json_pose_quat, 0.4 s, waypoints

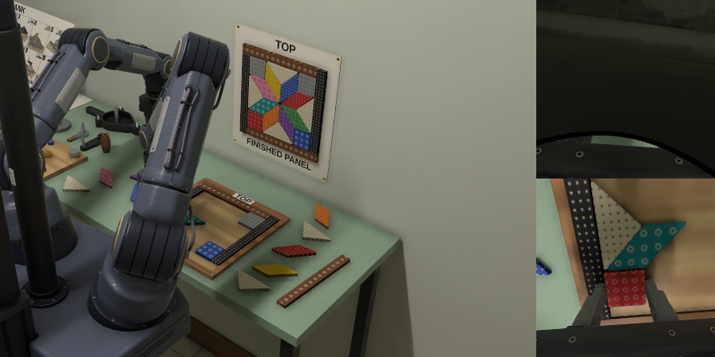R 338 53 28, 0 0 -100, 0 -100 0, 48. L 631 353 18, 0 0 -100, 3 -100 0, 61. Camera -583 -902 991, 69 49 -54, 61 -79 5
{"right": {"position": [0.338, 0.053, 0.028], "rotation": [0.000, 1.000, -0.002, 0.000], "gripper": 0.048}, "left": {"position": [0.631, 0.353, 0.018], "rotation": [0.001, -1.000, -0.016, 0.001], "gripper": 0.061}}

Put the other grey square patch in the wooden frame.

{"right": {"rotation": [-0.002, 1.000, -0.001, 0.000], "gripper": 0.063}, "left": {"rotation": [0.000, -1.000, -0.012, 0.001], "gripper": 0.044}}
